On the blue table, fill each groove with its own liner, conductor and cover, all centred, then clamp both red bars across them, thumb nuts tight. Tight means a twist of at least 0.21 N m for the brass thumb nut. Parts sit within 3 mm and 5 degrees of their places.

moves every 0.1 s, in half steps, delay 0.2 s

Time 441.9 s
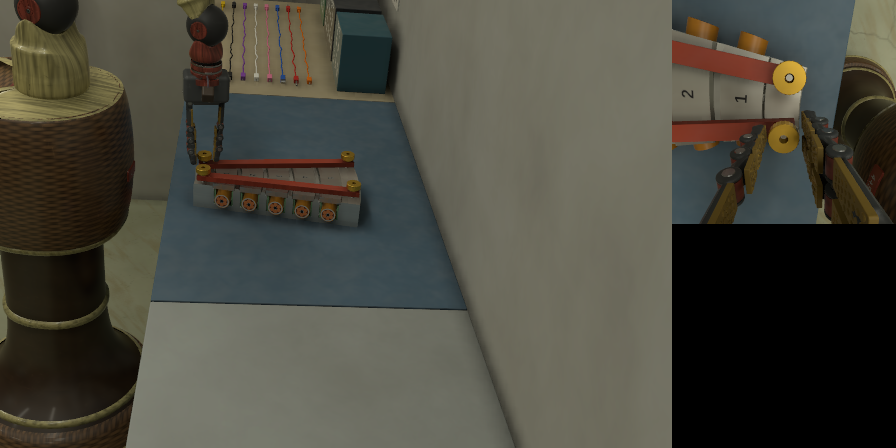C531 R455706663501600499405500468036e401549681

R497498499500452500500
hold
hold
hold
hold
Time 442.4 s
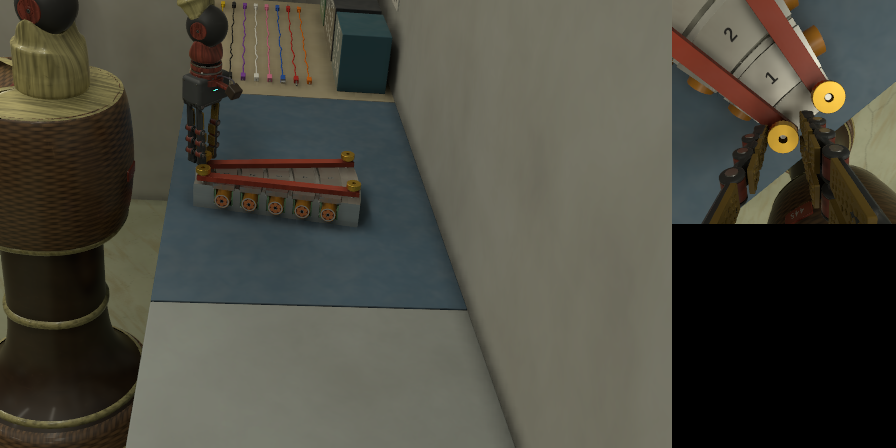C531 R455706663500600500442500419030e401549681

hold
R497496497500546500500
R497496497500590500500
R497496497500614500500
R497496499500616500500
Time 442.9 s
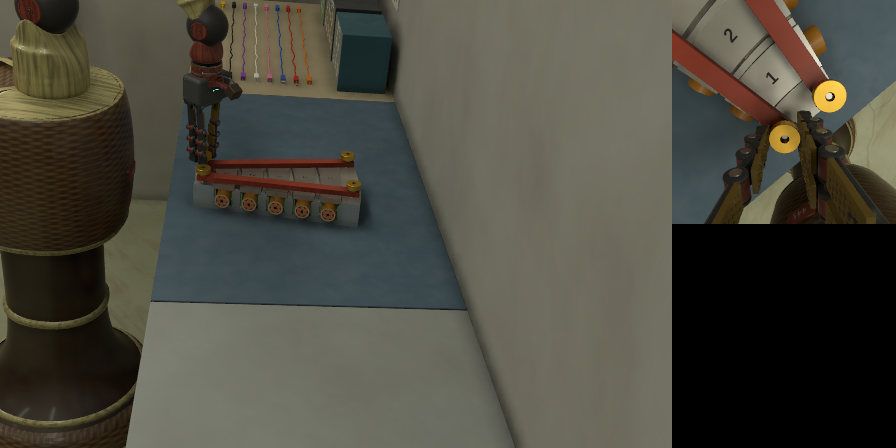C531 R455706663501600500434500425027e401549681

R496496500500618500500
R496496500500618500500
R497496499500618500500
R497496499500616500500
R497496499500616500500
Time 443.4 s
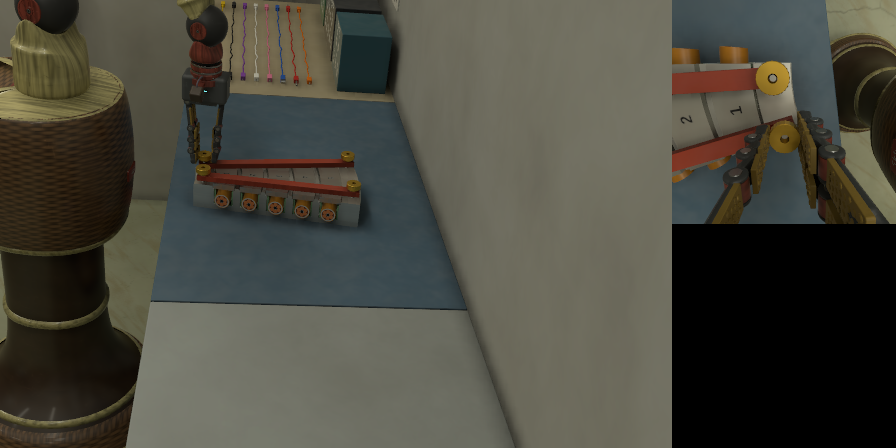C531 R455706663501600500401501515027e401549681

R497496499500616500500
R497496499500616500500
R497496499500616500500
R498496501500616500500
R498496501500616500500
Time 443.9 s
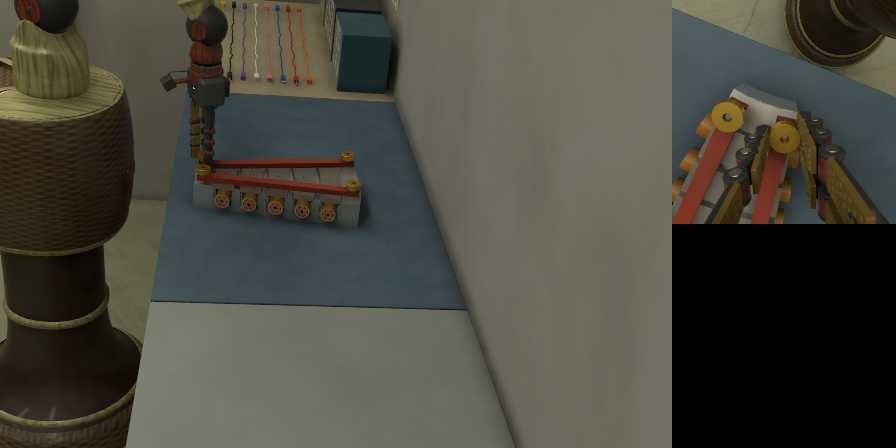C531 R455706663501600499461501592027e401549681

R499496498500616500500
R499496498500616500500
R499496498500616500500
R499496498500616500500
R499496498500616500500
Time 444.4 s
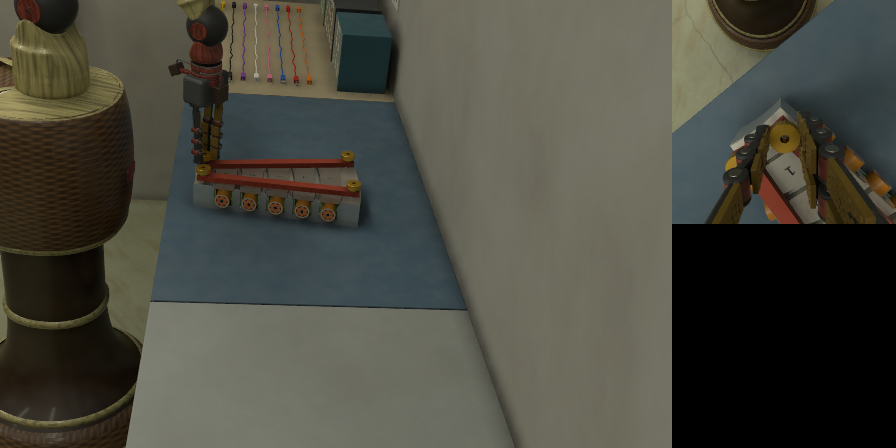C531 R455706663500600500558500581027e401549680

R499496498500616500500
R499496498500614500500
R499496498500614500500
R499496498500616500500
R499494496500616500500
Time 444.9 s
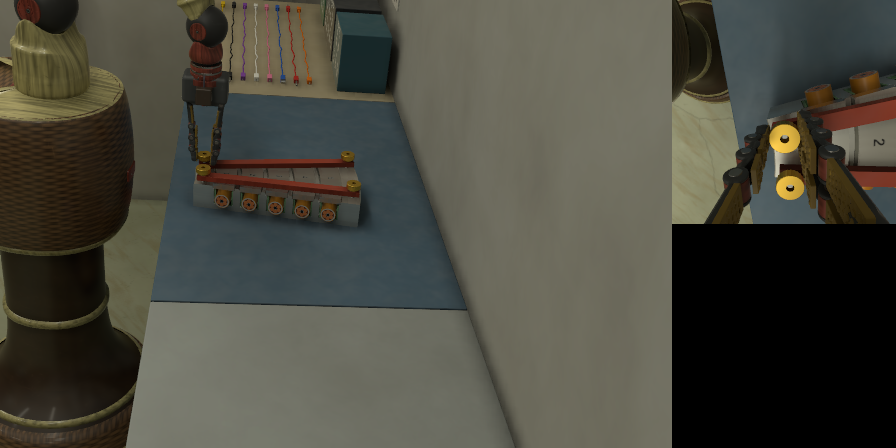C531 R455706663500600500600500494027e401549680

R499494496500616500500
R499494496501616502510
R499494496501616502509
R499494496498608501500
R497494497498570501500
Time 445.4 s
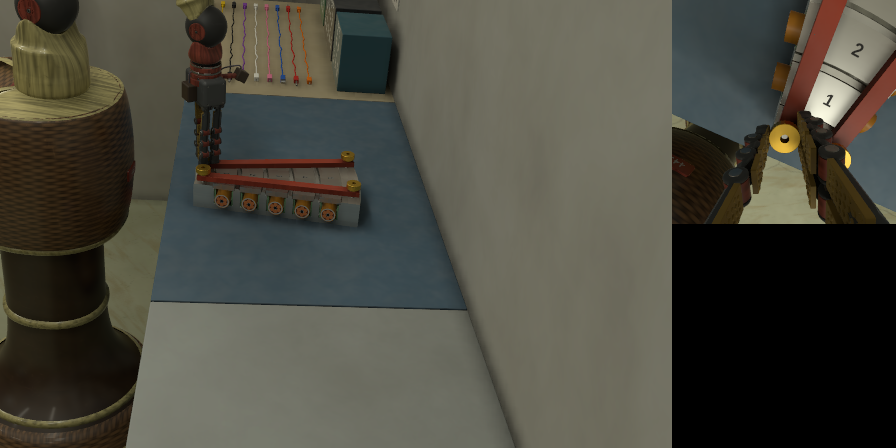C531 R455706663501600500547500412027e401549680

R497498499500530500500
hold
hold
hold
hold
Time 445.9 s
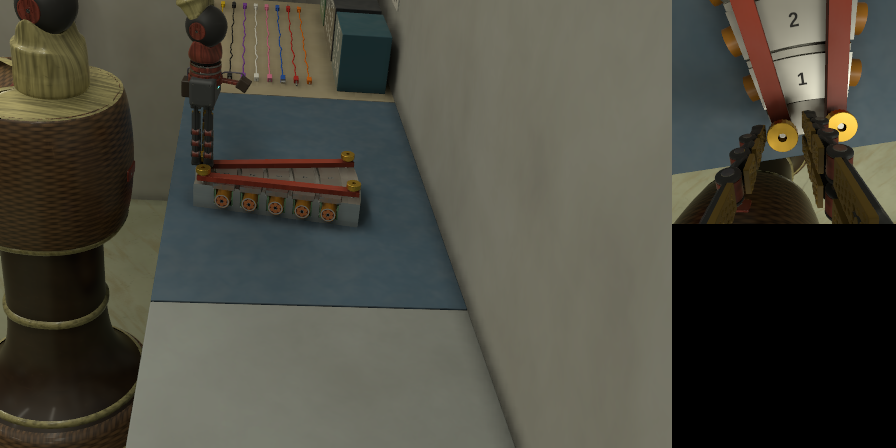C531 R455706663501600500496500400037e401549680

hold
hold
R498496501500454500500
R498496501500408500500
R498496501500386500500
R497498499500384500500
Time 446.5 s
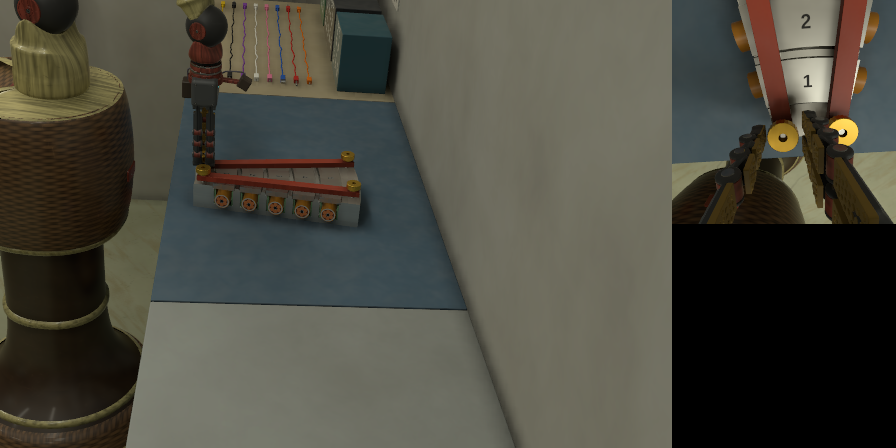C531 R455706663501600500517500401037e401549680

R497498499500384500500
R497498499500384500500
R498498501502384499500
R498498501502384499500
R497496499500386500500
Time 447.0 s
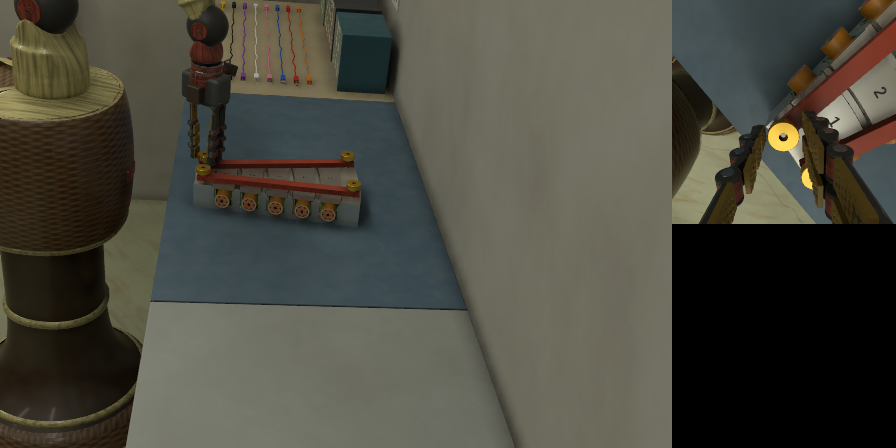C531 R455706663500600500593500462037e402549680

R497496499500386500500
R497496499500384500500
R498498501500384500500
R498498501500384500500
R498498501500384500500
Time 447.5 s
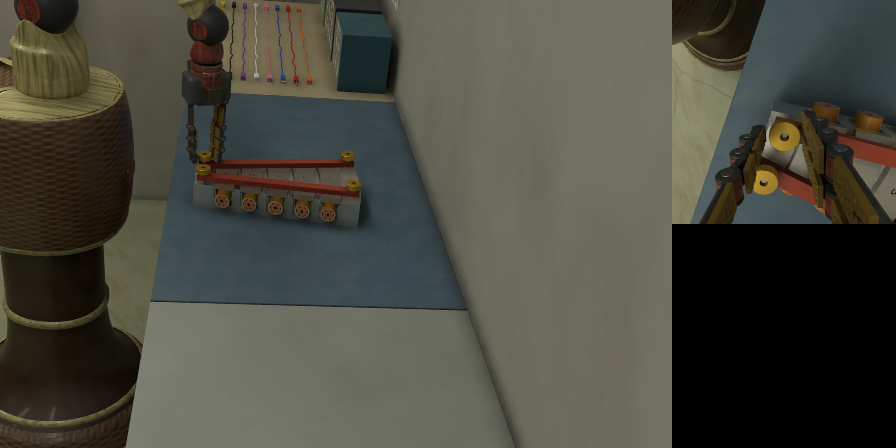C531 R455706663500600500581500559037e402549680

R497498499500384500500
R497498499500384500500
R497496499502384499500
R497496499502386499500
R497498499499386498500
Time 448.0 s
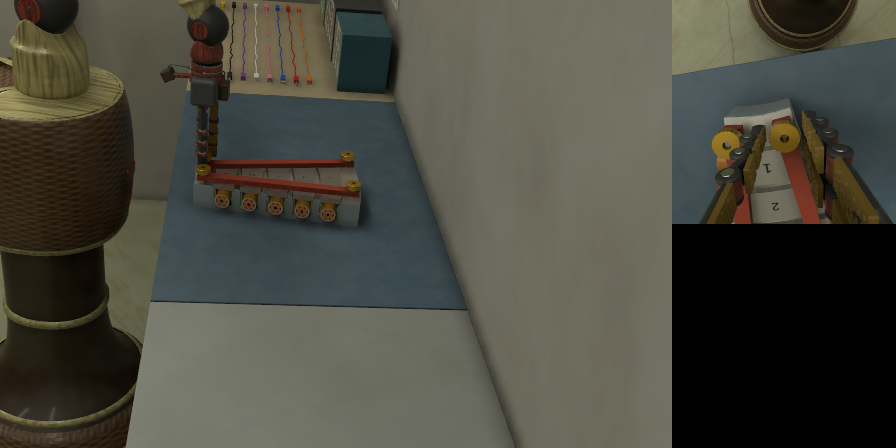C531 R455706663500600499492501600037e402549681

R498498501499384498500
R498498501500384500500
R500496500500384500500
R499498498500384500500
R499496498500384500500
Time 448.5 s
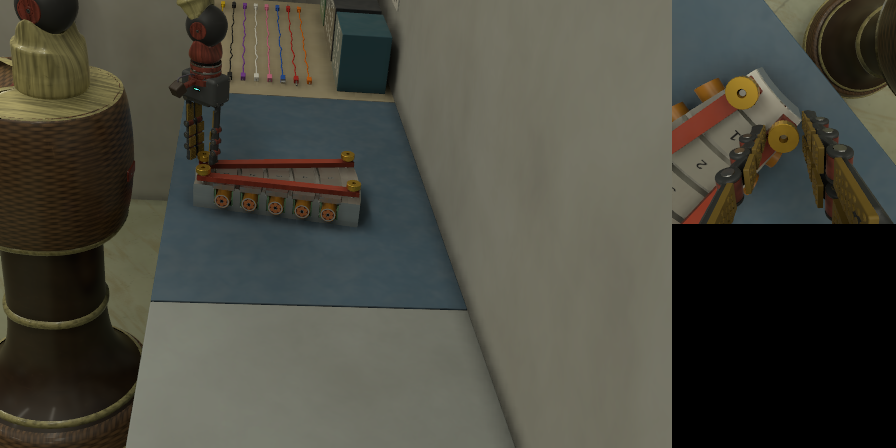C531 R455706663500600499411501546037e401549680

R497498499500384500500
R498496501499384498483
R496498501501384497500
R498496501500392500500
R497498499500430500500
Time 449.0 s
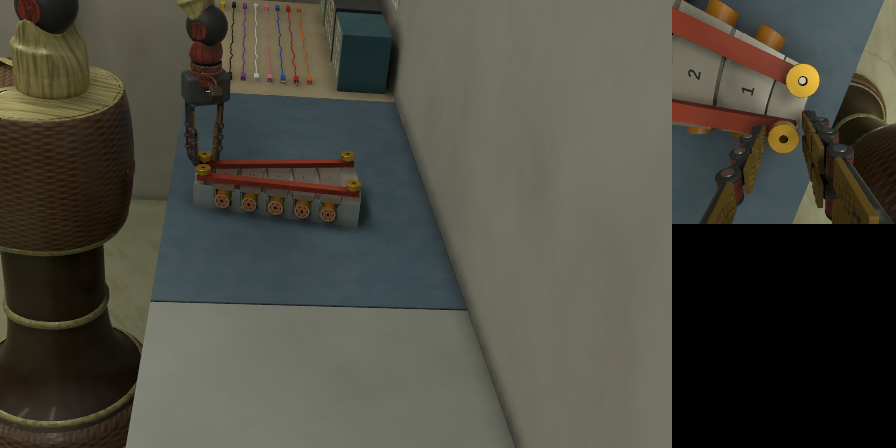C531 R455706663501600499414500449037e402549680

R500498500500472500500
hold
hold
hold
hold
R495498498500546500490
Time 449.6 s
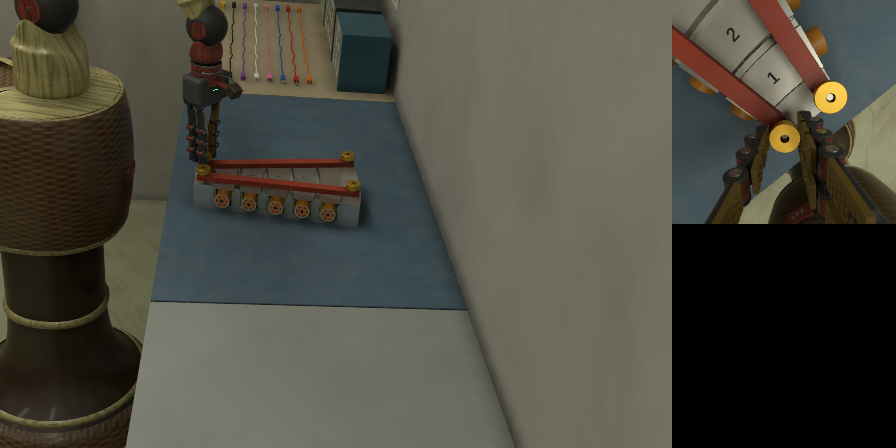C531 R455706663501600500442500418027e401549680

R495498498500590500500
R495498498500614500500
R496498500500616500500
R496498500501618502500
R496498500501618502500
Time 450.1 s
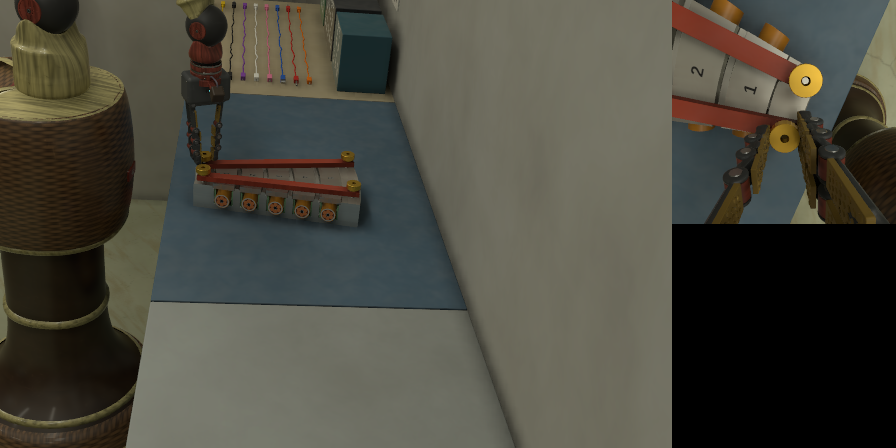C531 R455706663501600499407501464027e401549680

R496496500500620500500
R496496500500618500500
R497496499500618500500
R497496499500616500500
R498496501502616499500
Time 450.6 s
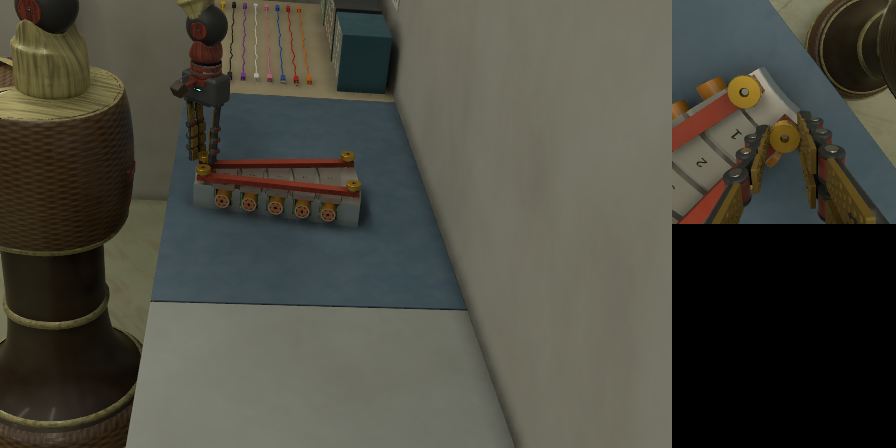C531 R455706663501600499421501561027e401549681

R498496501502616499500
R498496501500616500500
R498496501500616500500
R500496500500616500500
R499496498500616500500
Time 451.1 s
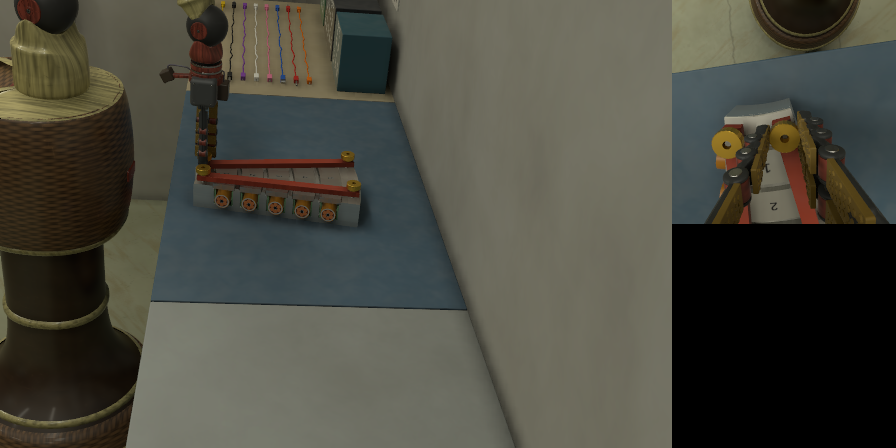C531 R455706663500600499511501599027e402549681

R499496498500616500500
R499496498500616500500
R499496498500616500500
R499496498500616500500
R499496498500616500500
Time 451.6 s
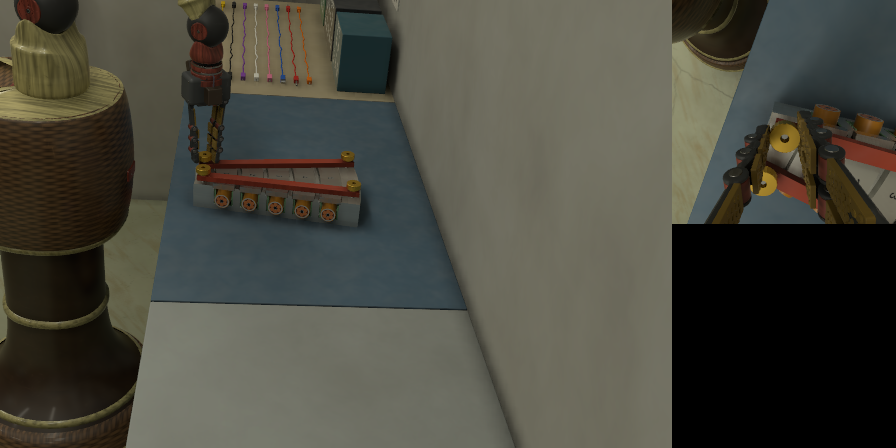C531 R454706663500600500590500543027e402549680

R499496498498616501500
R499496496498616501500
R499496496498616501500
R499496496500616500500
R499496496500616500510e498502501
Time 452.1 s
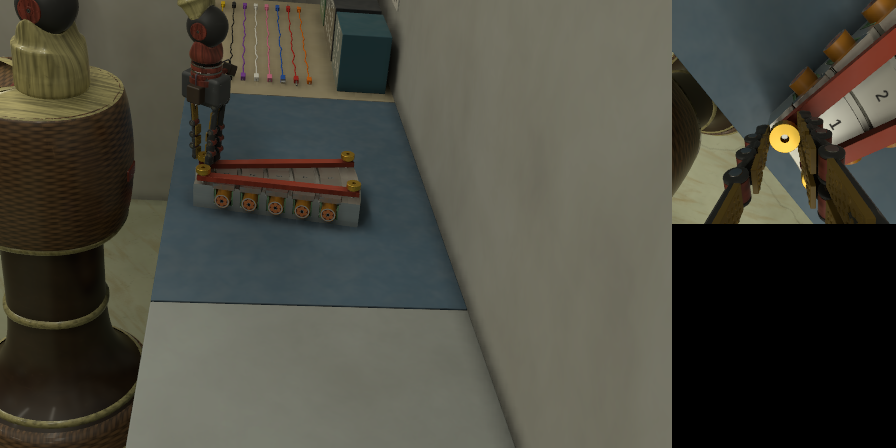C531 R455706663500600500578500437027e402549680

R499496496500616500509
R497496497500608500500
R497496497500572500500
hold
hold
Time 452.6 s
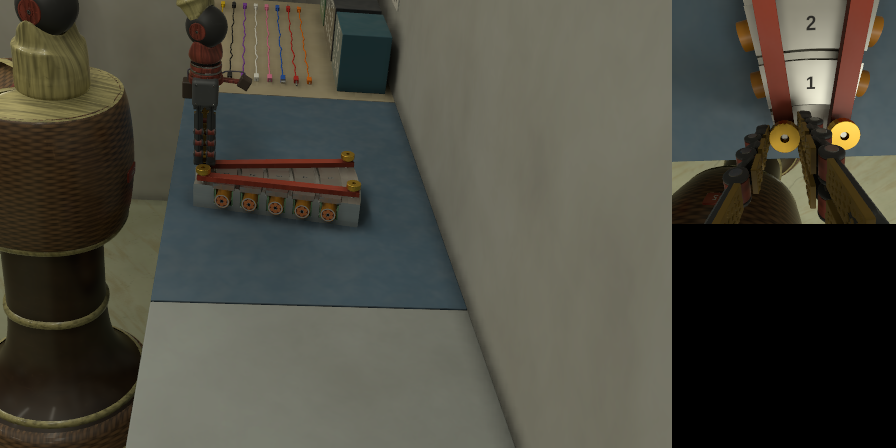C531 R455706663501600500499500400031e401549680

hold
hold
hold
hold
R497496499500456500500
R497496499500410500500
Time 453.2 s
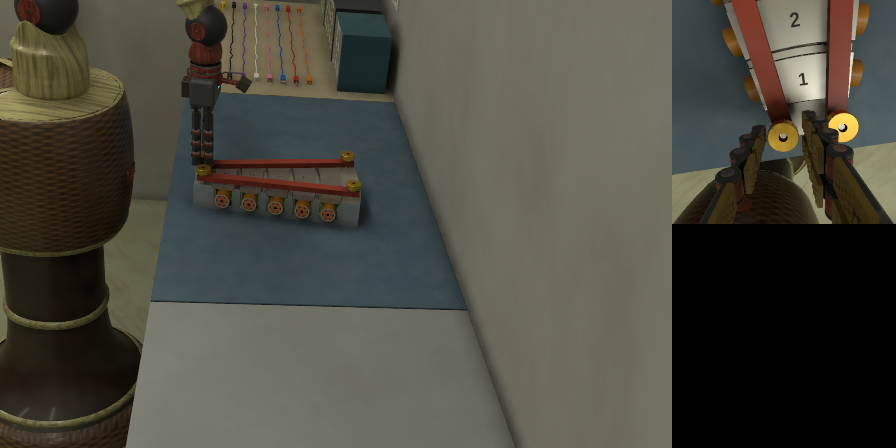C531 R455706663501600500497500400036e401549680

R498496501500386500500
R498498501500384500500
R498498501500384500500
R497498499500384500500
R497498499500384500500
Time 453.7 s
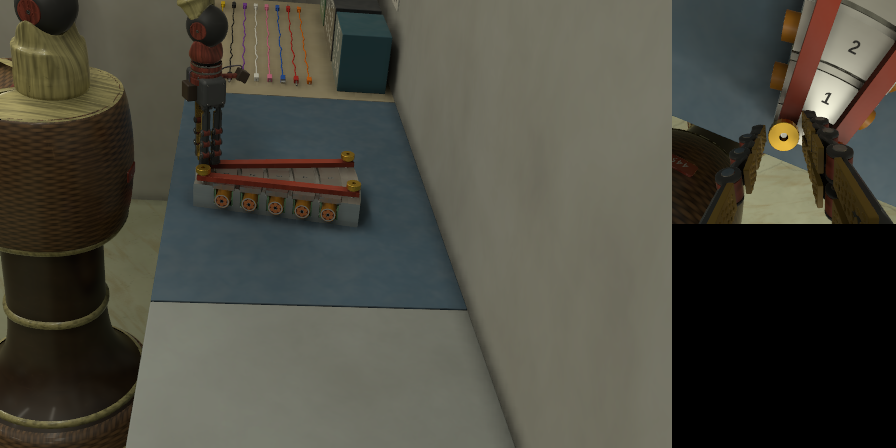C531 R455706663500600500562500422036e401549680

R497496499500386500500
R497496499500386500500
R498496501502384499500
R498498501502384499500
R497498499500384500500
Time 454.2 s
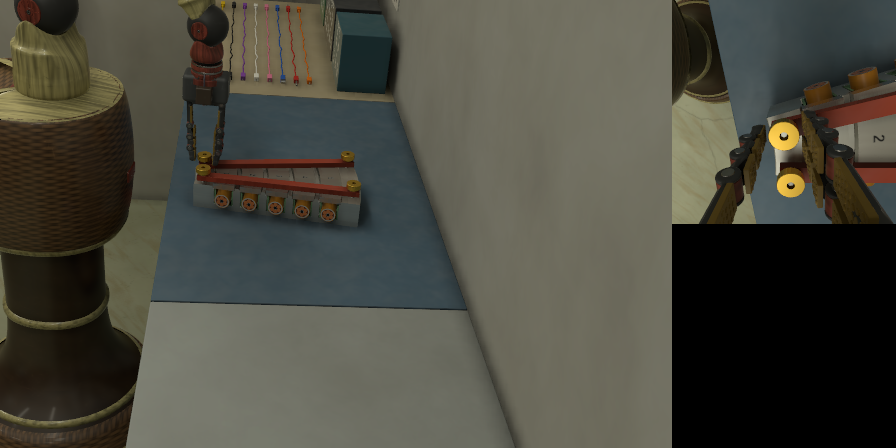C531 R455706663500600499599500511036e401549681

R497498499500384500500
R498498501500384500500
R498498501500386500500
R497498499500386500500
R497496499500384500500
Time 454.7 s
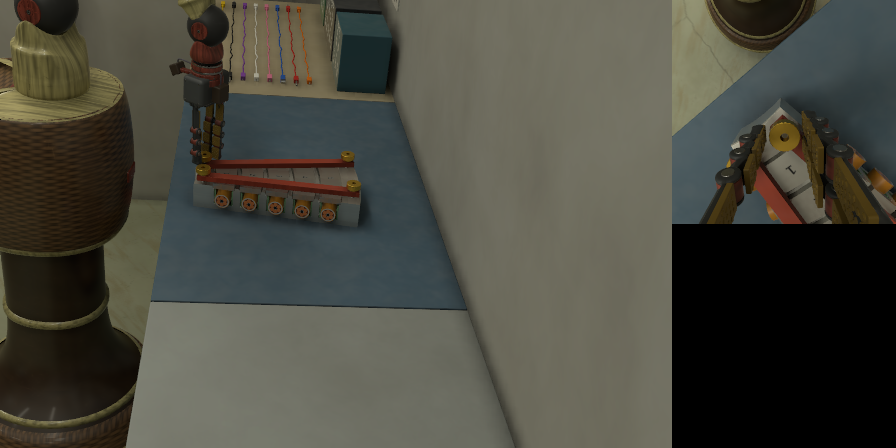C531 R455706663500600500543501591036e401549681

R497496499500384500500
R497498499501384497500
R497498499502384499500
R499498498500384500500
R500496500499384498500
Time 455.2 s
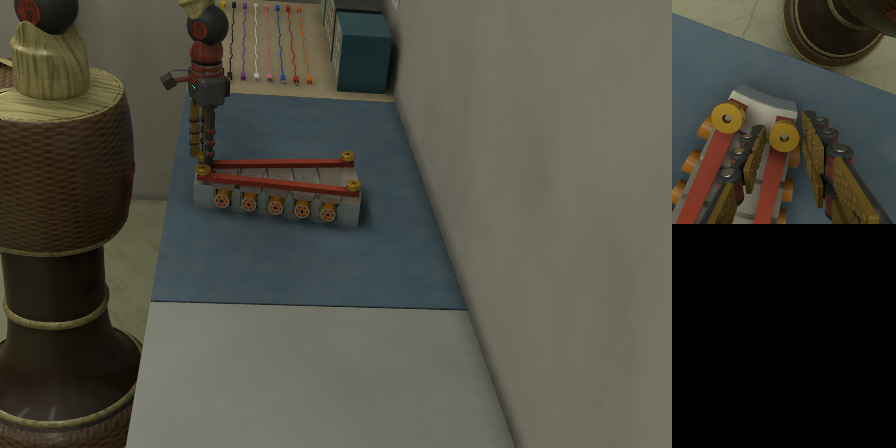C531 R455706663500600499446501584036e401549681

R498498501499386498500
R498496501500386500500
R498496501500384500500
R500496500500384500483
R497498499500384500500
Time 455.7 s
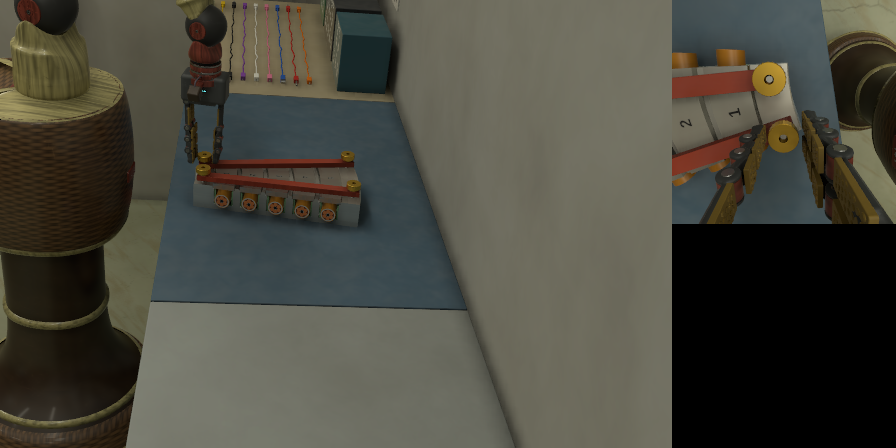C531 R455706663501600499400501498036e401549681

R497498499500392500500
R497498499500430500500
hold
R497498499500496500500
hold
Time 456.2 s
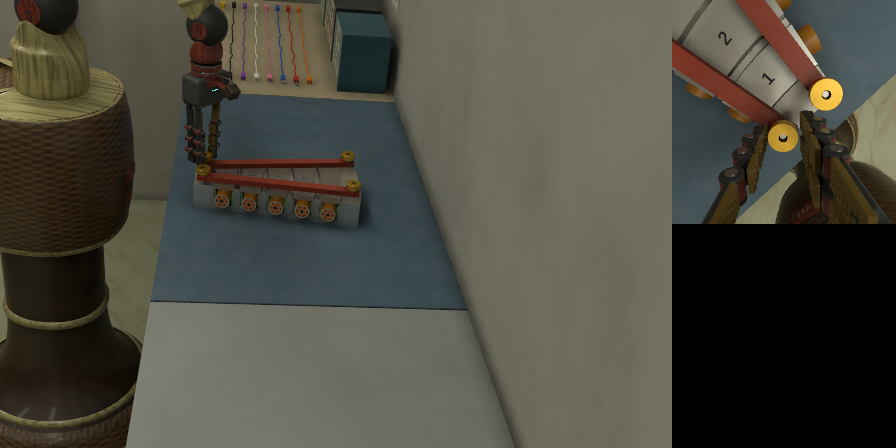C531 R455706663500600499439500420031e401549681

hold
hold
hold
R496496500500546500500
R495496498500590500500
R495496498500614500500
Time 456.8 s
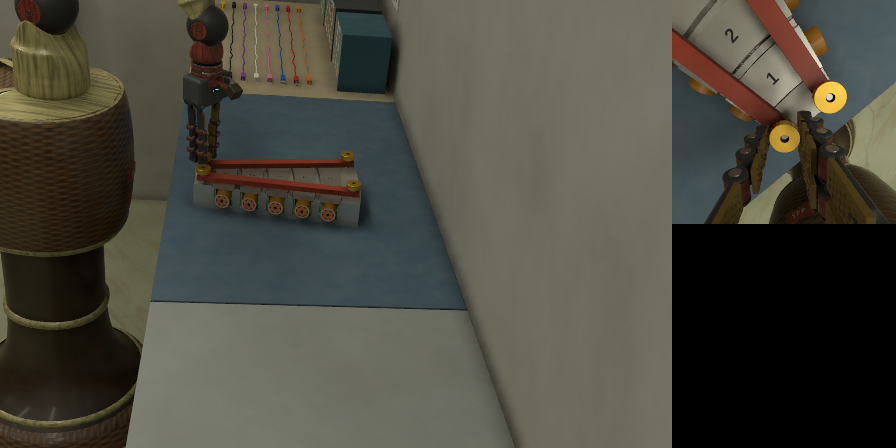C531 R455706663501600500440500420028e401549680

R496496500500616500500
R496496500500618500500
R496496500500618500500
R496496500500618500500
R497496499500618500500
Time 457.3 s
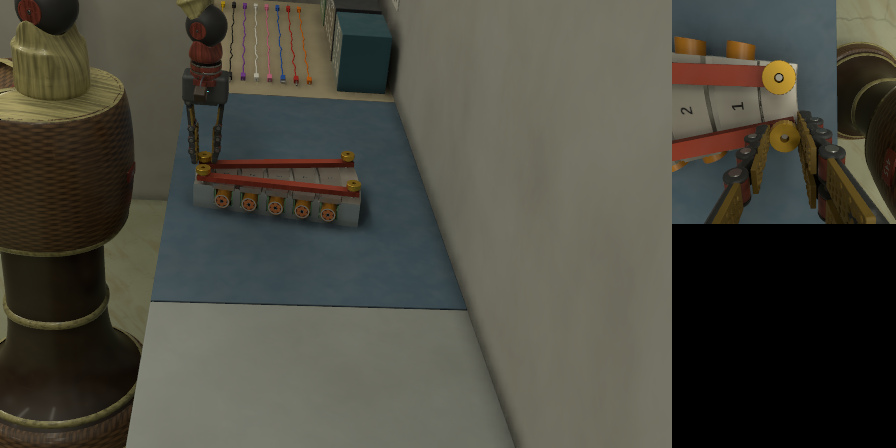C531 R455706663501600499400501506028e401549681

R497496499500616500500
R497496499500616500500
R498496501502616499500
R498496501502616499500
R498496501500616500500
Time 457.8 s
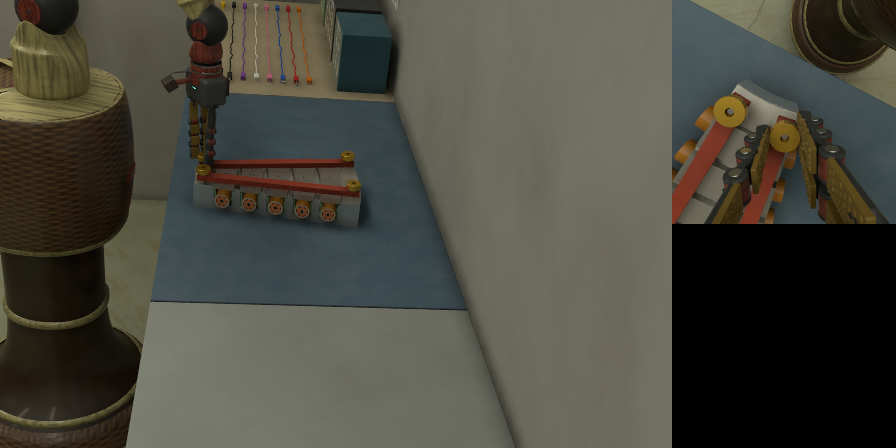C531 R455706663500600499453501588028e401549681

R500496500500616500500
R500496500500616500500
R499496498500616500500
R499496498500616500500
R499496498500616500500
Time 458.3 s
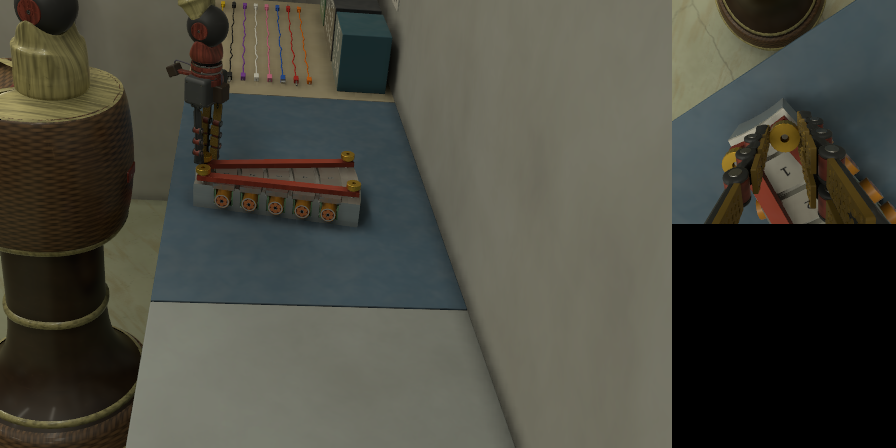C531 R454706663500600499550501587027e402549681

R499496498499616498500
R499496498499616498500
R499496498500614500500
R499494498500614500500
R499494496498616501500
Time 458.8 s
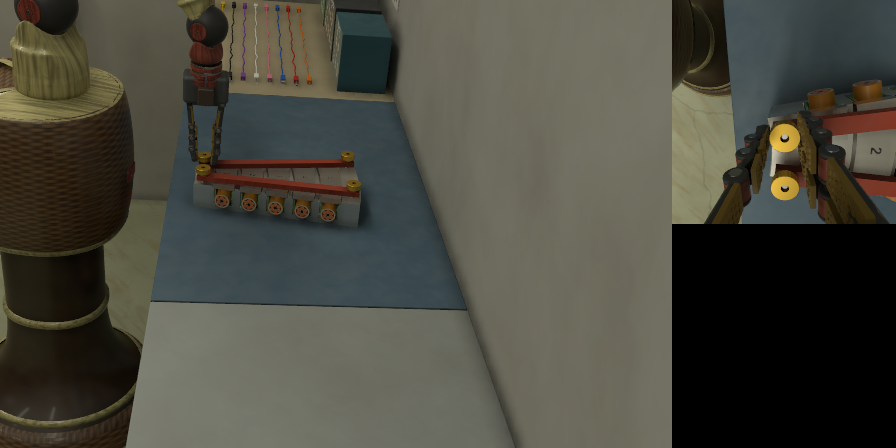C531 R455706663500600500600500493027e402549680

R499494496498616501500
R499494496498616501500
R499494496500616500510
R499494496500616500509
R497494497500608500500
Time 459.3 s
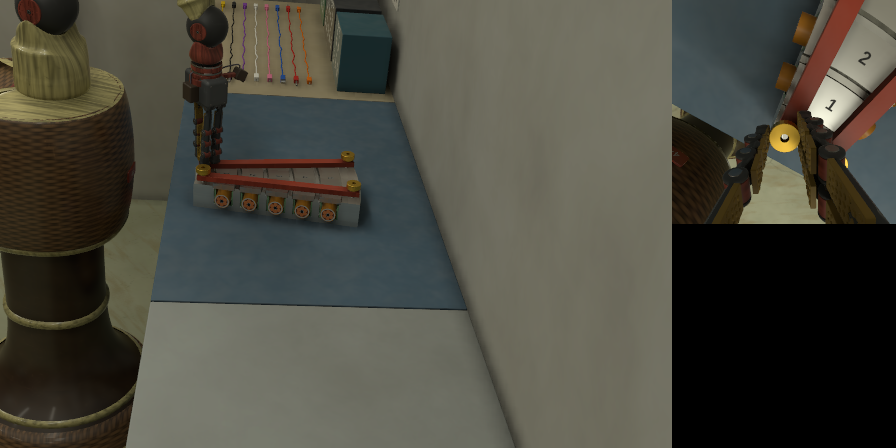C531 R455706663500600500555500417027e401549680

R497494497498570501500
hold
R498496501500504500500
hold
hold
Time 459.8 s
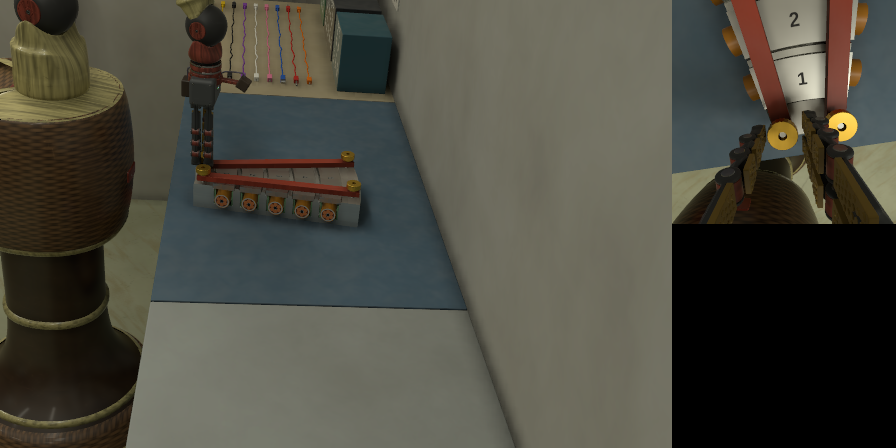C531 R455706663501600500497500400037e401549680

R497498499
R497498499
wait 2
R498498501500456500500
R498498501500410500500
R497496499500386500500
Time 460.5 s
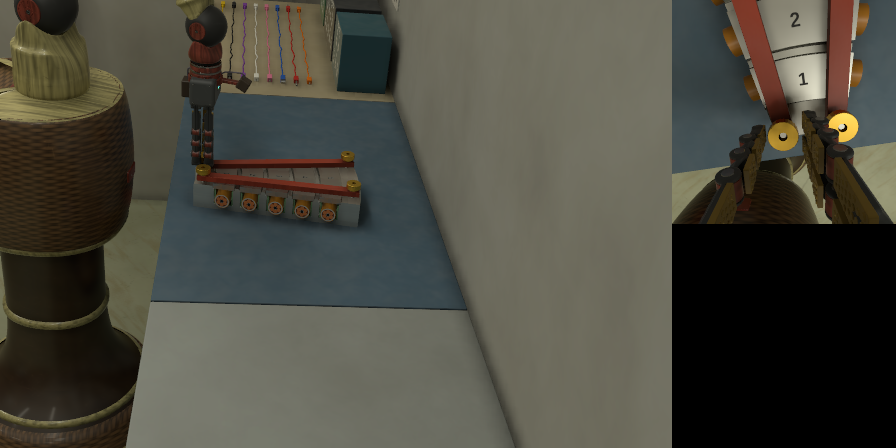C531 R455706663501600500497500400037e401549680

R497496499500384500500
R497496499500384500500
R498498501500384500500
R498498501500384500500
R497498499500384500500
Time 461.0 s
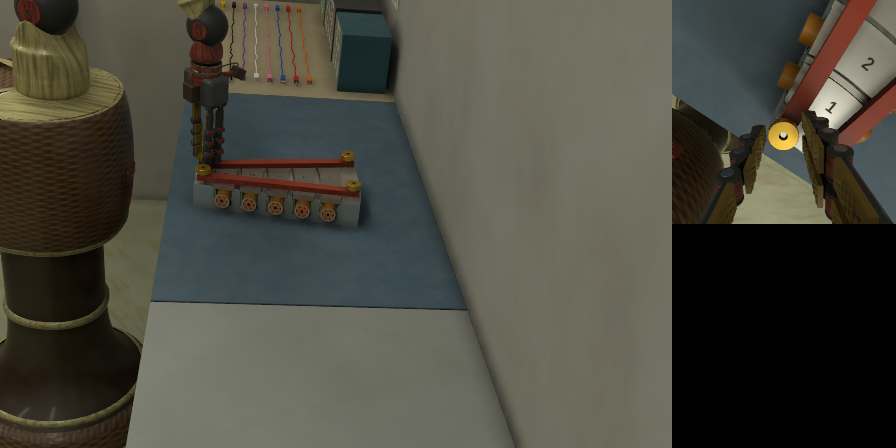C531 R455706663500600500583500444037e401549680

R497498499502386499500
R497498499502386499500
R497496499500384500500
R497496499500384500500
R498496501500384500500
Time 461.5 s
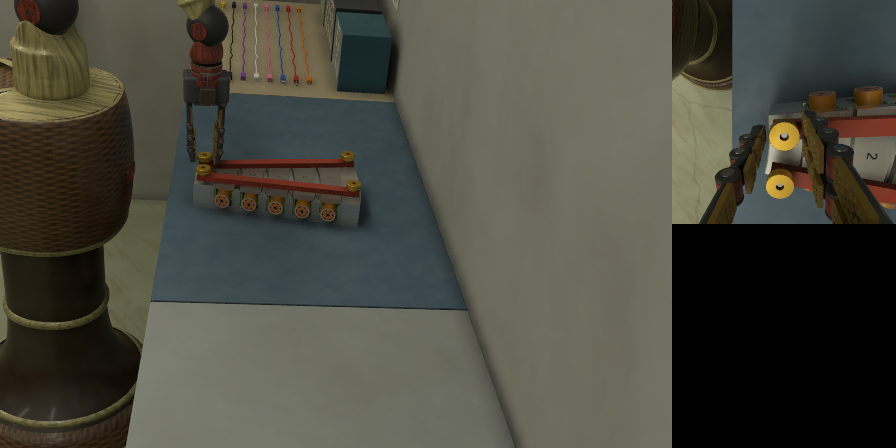C531 R455706663500600500595500531037e402549680

R498498501500386500500
R498498501500384500500
R497498499500384500500
R497498499500384500500
R497498499500386500500
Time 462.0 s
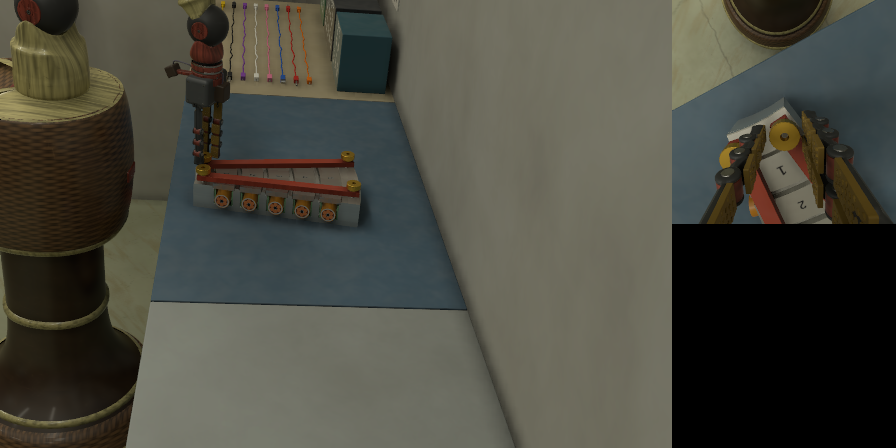C531 R455706663500600499523501597037e401549681

R498496501502386499500
R500496500502384499500
R499496498499384498500
R497498499499384498500
R498498501500384500500
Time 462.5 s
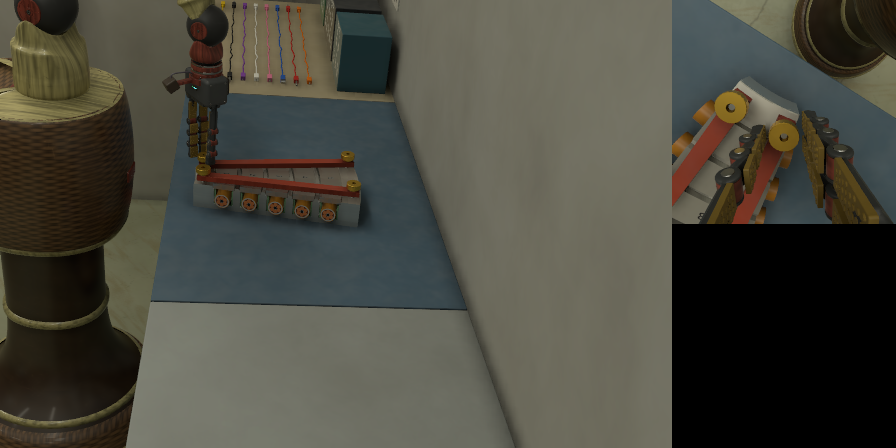C531 R455706663500600500430500571037e401549680

R498498501500384500500
R500498500500384500500
R497498499500386500482
R497496499500386500500
R497496499502392499500
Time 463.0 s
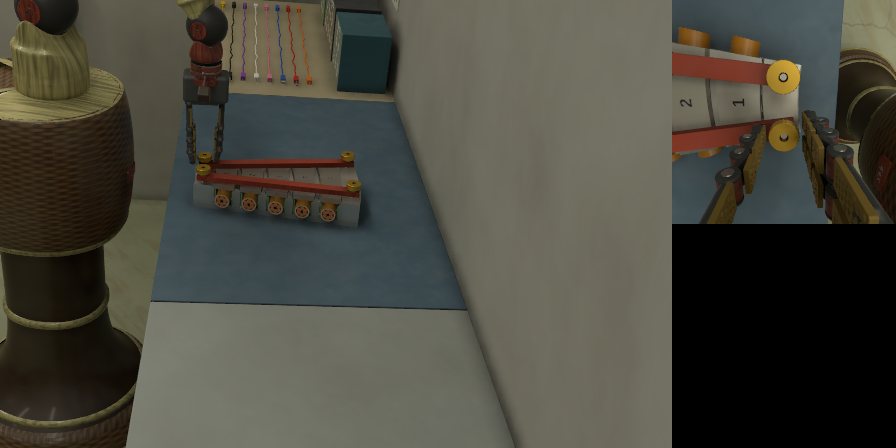C531 R455706663500600499403500477037e401549681

R498496501502430499500
R498498501499470498500
hold
R495498498500500500500
hold
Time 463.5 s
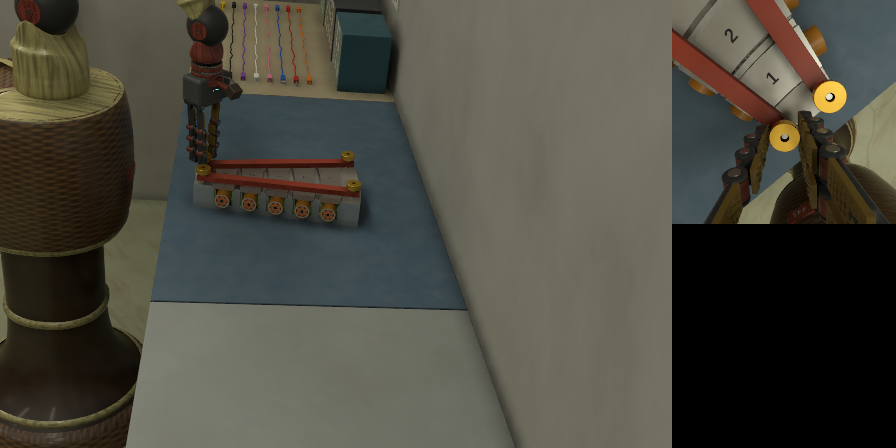C531 R455706663501600500441500419028e401549681

hold
hold
R495498498500544500500
R495498498500588500500
R497498497500610500500
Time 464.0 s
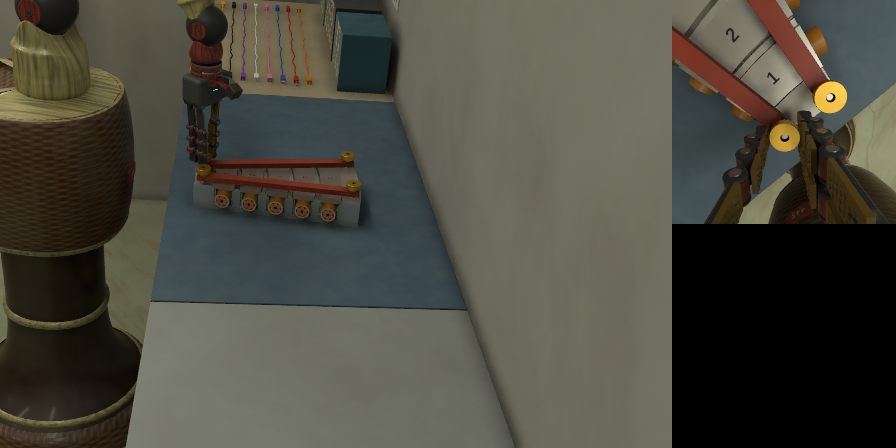C531 R455706663501600500442500419028e401549680

R497498499501612502500
R497498499501612502500
R496498500500612500500
R496498500500612500500
R497496499500612500500
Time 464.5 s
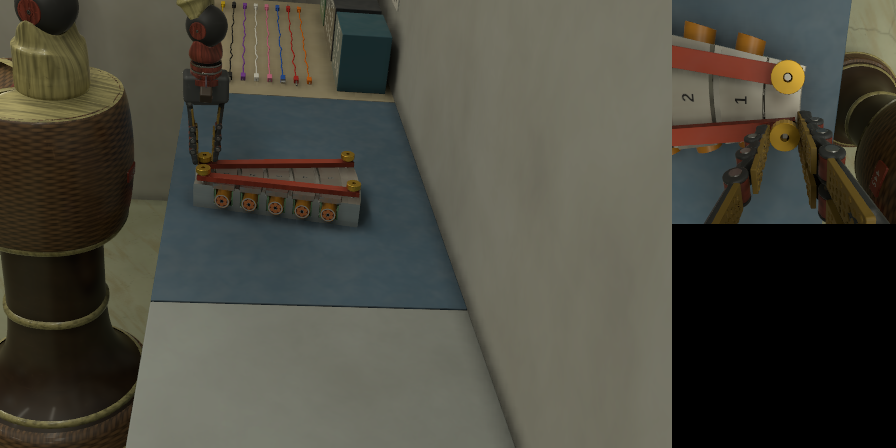C531 R455706663501600500400501492028e401549680

R497496499501612502500
R497496499501610502500
R497496499500610500500
R497496499500610500500
R497496499500612500500
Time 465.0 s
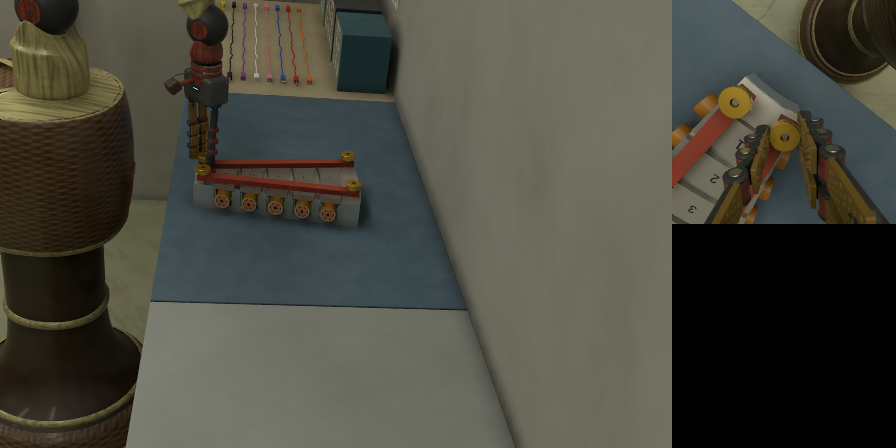C531 R455706663500600499437501578028e401549681

R498496501500612500500
R498496501500610500500
R500496500500610500500
R499496498500610500500
R499496498499612498500
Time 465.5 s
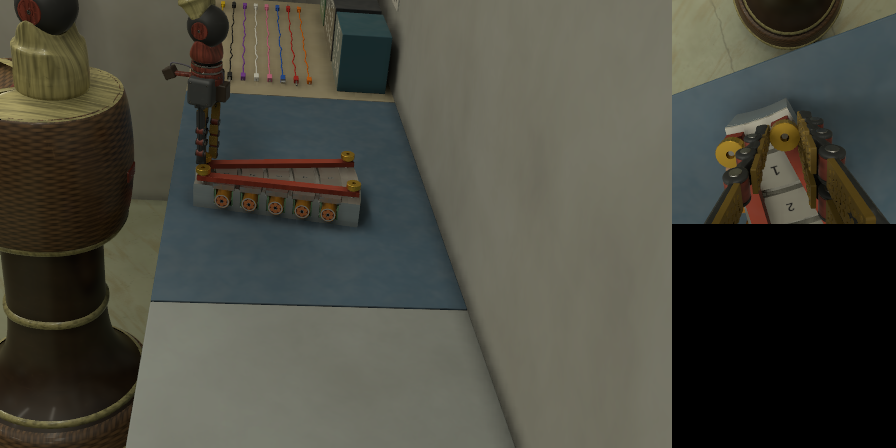C531 R455706663500600499529501596028e402549680

R499496498499612498500
R499496498499610498500
R499496498500610500500
R499496498500612500500
R499496498500612500500
